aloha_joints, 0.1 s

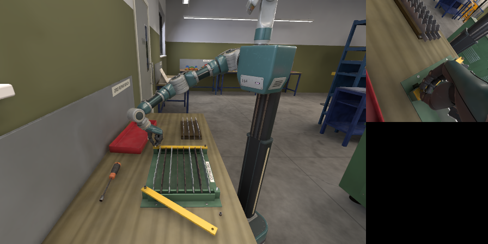R joints 63 25 -82 42 87 -104 -163, 533 -238 66, 1 0 -100, -100 0 -1, 1, tips 15 38 124, 24 54 125, 6 53 125, -10 43 56, -22 42 51. Torso joints 878. Base. Camera 843 574 553, -48 -79 -38, -86 51 2
[1.097, 0.441, -1.437, 0.738, 1.510, -1.813, -2.841, 0.01, 0.015, 0.038, 0.124, 0.024, 0.054, 0.125, 0.006, 0.053, 0.125, -0.010, 0.043, 0.056, -0.022, 0.042, 0.051, 0.878, 0.000, 0.000, 0.000]

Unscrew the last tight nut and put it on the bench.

[1.096, 0.444, -1.436, 0.745, 1.511, -1.813, -2.837, 0.00, 0.015, 0.045, 0.122, 0.022, 0.050, 0.123, 0.005, 0.049, 0.123, -0.010, 0.043, 0.055, -0.022, 0.042, 0.051, 0.878, 0.000, 0.000, 0.000]
